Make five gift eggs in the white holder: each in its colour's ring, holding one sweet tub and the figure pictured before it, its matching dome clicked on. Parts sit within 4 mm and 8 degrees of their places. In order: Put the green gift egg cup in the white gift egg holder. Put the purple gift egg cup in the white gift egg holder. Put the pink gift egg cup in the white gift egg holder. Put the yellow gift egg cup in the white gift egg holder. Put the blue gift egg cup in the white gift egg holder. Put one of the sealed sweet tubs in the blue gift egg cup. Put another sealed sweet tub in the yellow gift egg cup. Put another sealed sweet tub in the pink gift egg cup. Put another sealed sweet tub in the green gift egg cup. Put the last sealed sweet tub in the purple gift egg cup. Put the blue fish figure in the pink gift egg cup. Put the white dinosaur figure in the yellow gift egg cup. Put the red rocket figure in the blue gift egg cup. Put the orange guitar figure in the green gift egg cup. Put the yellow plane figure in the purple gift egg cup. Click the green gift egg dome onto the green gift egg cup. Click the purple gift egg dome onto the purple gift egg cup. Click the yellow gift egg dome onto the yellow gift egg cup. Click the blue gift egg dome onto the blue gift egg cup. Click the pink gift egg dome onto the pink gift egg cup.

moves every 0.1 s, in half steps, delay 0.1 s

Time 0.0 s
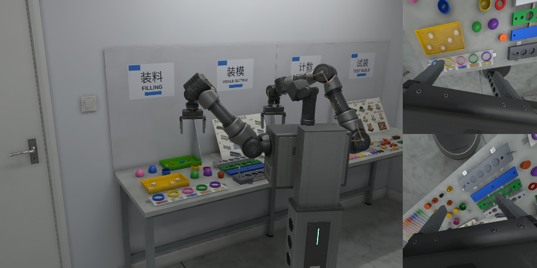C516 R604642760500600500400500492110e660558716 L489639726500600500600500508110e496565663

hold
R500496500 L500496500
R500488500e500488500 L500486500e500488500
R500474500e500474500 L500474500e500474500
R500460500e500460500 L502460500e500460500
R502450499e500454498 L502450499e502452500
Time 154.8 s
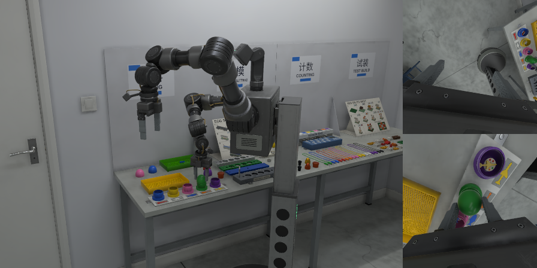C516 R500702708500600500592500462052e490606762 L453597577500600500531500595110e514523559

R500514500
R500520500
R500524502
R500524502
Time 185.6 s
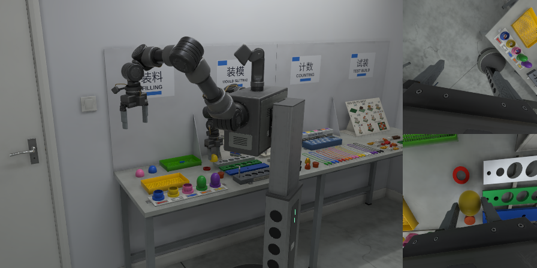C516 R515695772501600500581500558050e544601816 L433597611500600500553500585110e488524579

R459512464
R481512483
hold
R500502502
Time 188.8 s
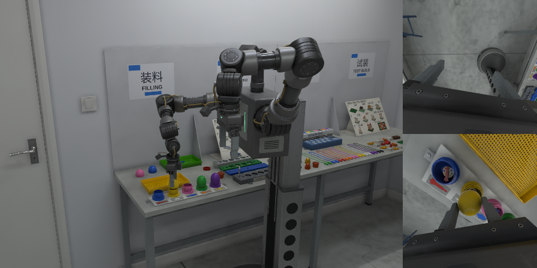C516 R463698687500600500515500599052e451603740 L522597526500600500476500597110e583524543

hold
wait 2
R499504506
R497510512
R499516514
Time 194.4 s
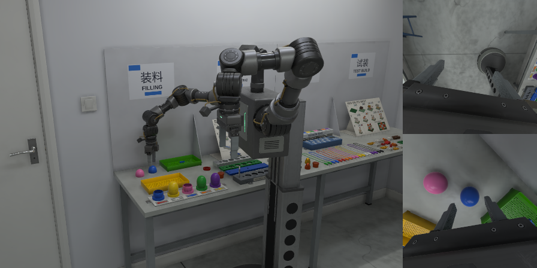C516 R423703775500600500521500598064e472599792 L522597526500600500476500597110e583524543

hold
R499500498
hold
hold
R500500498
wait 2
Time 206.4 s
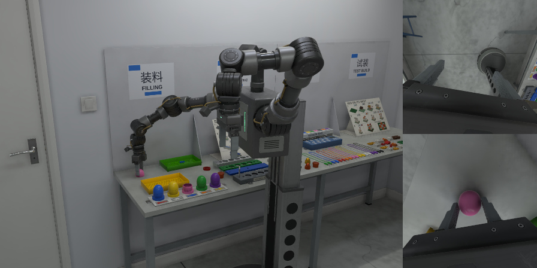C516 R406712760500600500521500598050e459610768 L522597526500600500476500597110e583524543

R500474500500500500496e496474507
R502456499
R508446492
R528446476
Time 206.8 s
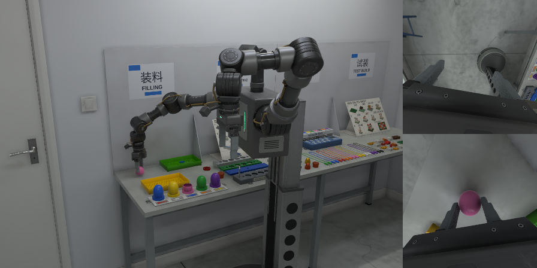C516 R407705759500600500521500598049e459603771 L522597526500600500476500597110e583524543

R551452459
R571462445500500498500
R582468433
R587474428
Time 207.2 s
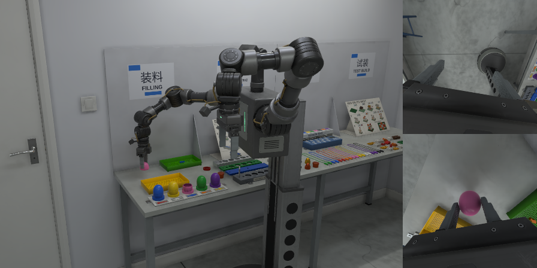C516 R419697749500600500521500598049e463596779 L522597526500600500476500597110e583524543

R589478427
R589482427e503488505
R589486427e496490493
R592488425
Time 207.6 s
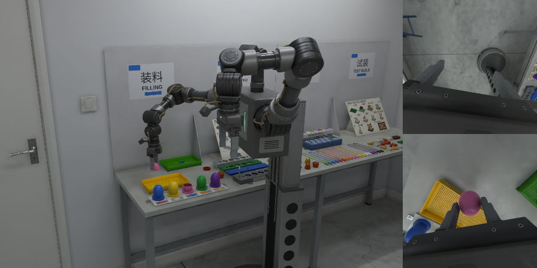C516 R437693735500600500521500598049e464594781 L522597526500600500476500597110e583524543

R589490427
R591492427
R589496427
R591498427
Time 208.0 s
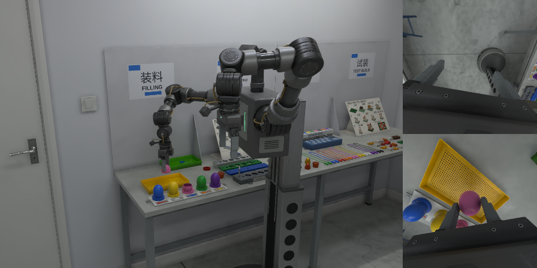C516 R455691721500600500521500598049e460595774 L522597526500600500476500597110e583524543

R590500425e468508427
R589504427e466508416
R587508428
R579516436
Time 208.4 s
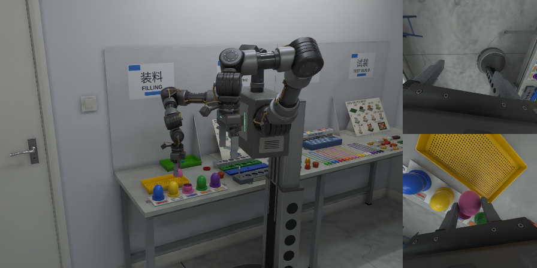C516 R472692707500600500521500598049e454597758 L522597526500600500476500597110e583524543

R563522449
R540524468
R520522484
R507514496
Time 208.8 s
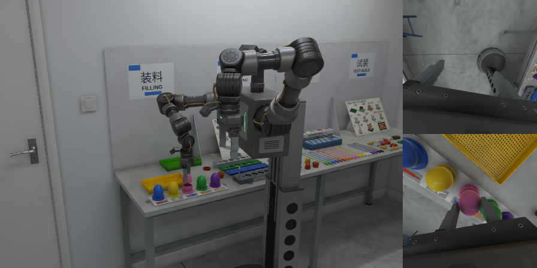C516 R481696699500600500521500598050e452603746 L522597525500600500476500597110e583524543

hold
hold
hold
R498506500
R496512501500500502500
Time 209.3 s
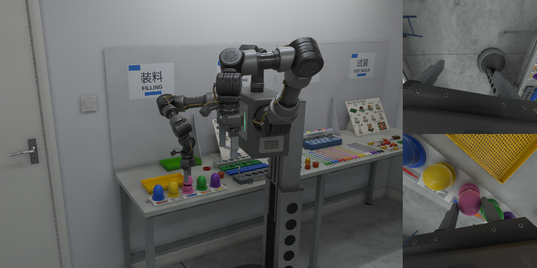C516 R482697699500600500521500598052e452604746 L522597526500600500476500597110e583524543

R496518501
R498518501
R500516500
R500510500
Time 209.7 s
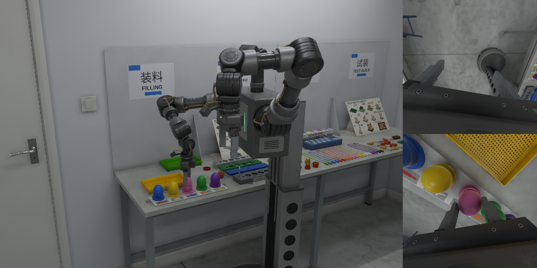C516 R481700699500600500521500598052e453607746 L522597526500600500476500597110e583524543

R500510500
R500514500
R500518500
R500522502
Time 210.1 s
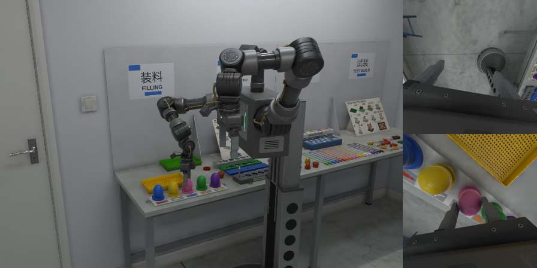C516 R481702699500600500521500598052e453608746 L522597525500600500476500597110e583524543

R498522501
hold
R500514502
R500506502
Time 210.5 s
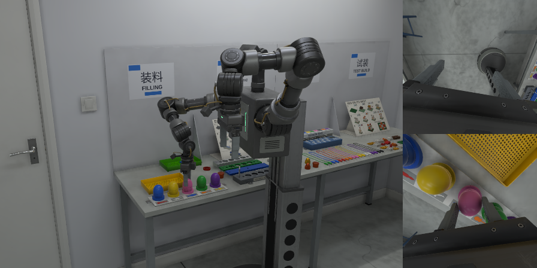C516 R481702699500600500521500598053e453608746 L523597525500600500476500597110e583524543

R500502502
R500500502
R500498502
hold
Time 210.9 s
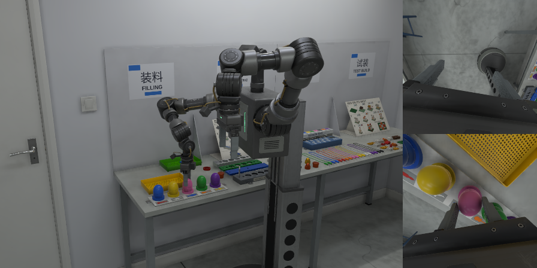C516 R481702699500600500521500598053e453608746 L522597526500600500476500597110e583524543

hold
hold
R500500500500500500513
hold
hold
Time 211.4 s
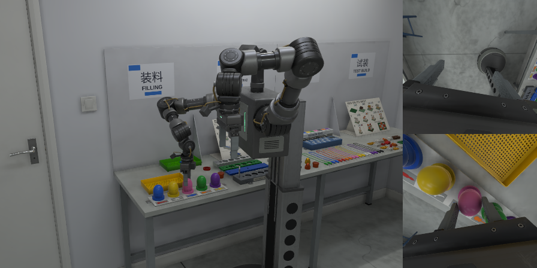C516 R481702699500600500521500598053e453608746 L522597526500600500476500597110e583524543

hold
hold
hold
R500494500
R500482500
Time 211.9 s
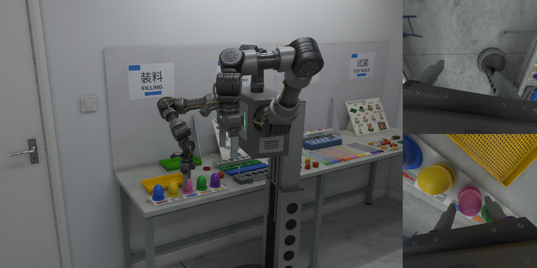C516 R481702699500600500521500598066e453608746 L522597526500600500476500597110e583524543

R500466500
R500454502e494454499
R495448511e497438503
R485448529e500424527
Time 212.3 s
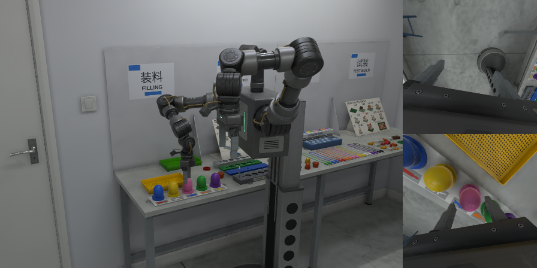C516 R481695699500600500521500598066e452600746 L522597526500600500476500597110e583524543

R476452548e510432554
R470456557
R473470553
R480486541
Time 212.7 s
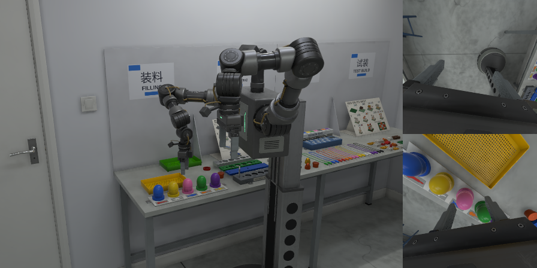C516 R476686708499600500521500598066e455589759 L522597525500600500476500597110e583524543

R489498522
R496500509
hold
R500500500
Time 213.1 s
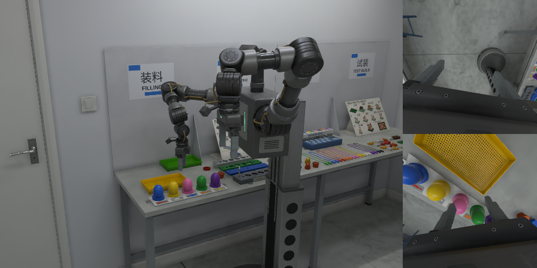C516 R474685712500600500521500598066e456589764 L522597526500600500476500597110e583524543

hold
hold
hold
hold
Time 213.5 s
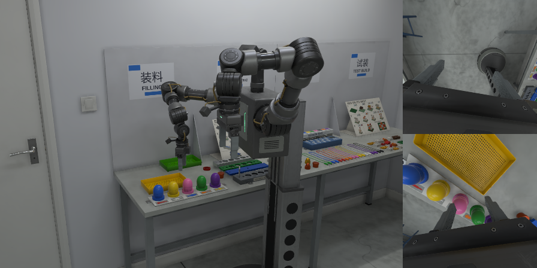C516 R474685713500600500521500598066e456589763 L522597526500600500476500597110e583524543

hold
hold
hold
hold
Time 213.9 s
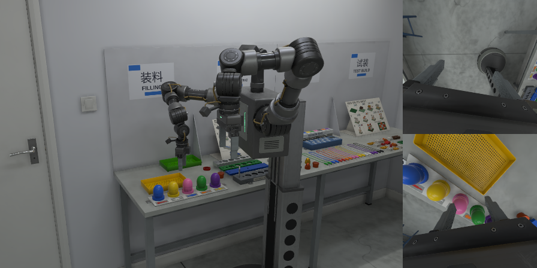C516 R474685712500600500521500598066e456589763 L522597526500600500476500597110e583524543

hold
hold
hold
hold
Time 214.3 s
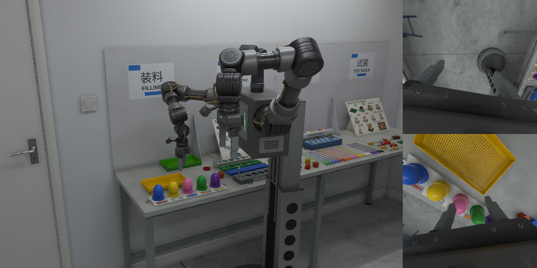C516 R474685712500600500521500598066e456589763 L522597526500600500476500597110e583524543

done
